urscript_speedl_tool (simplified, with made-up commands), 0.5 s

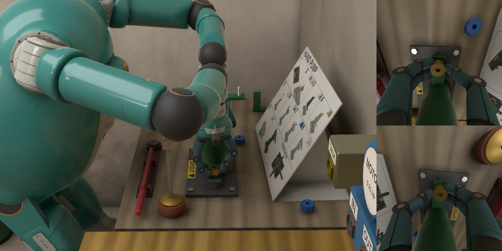R 36 691 1178, 1 100 0, -99 1 -10, 20, tips 0 -19 145, 12 18 146, -12 18 146. L 44 693 1349, 0 100 2, 100 0 -7, 20, tips 0 18 145, 12 -19 146, -12 -19 146. Base. Camera 757, -2 44 90, 100 4 0

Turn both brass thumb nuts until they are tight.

right: speedl(in_tool([0.003, 0.002, 0.001, -0.01, 0.00, 1.61]), a=5)
right: rq_move(245)
right: set_thumb([0.000, -0.015, 0.006])
right: set_index([0.000, 0.008, 0.002])
right: set_middle([0.000, 0.012, 0.003])
left: speedl(in_tool([-0.003, -0.001, -0.002, 0.00, 0.00, 1.61]), a=5)
left: rq_move(244)
left: set_thumb([0.000, 0.016, 0.005])
left: set_index([0.000, -0.015, 0.004])
left: set_middle([0.000, -0.013, 0.004])
set_base([0.000, 0.000, 0.000])
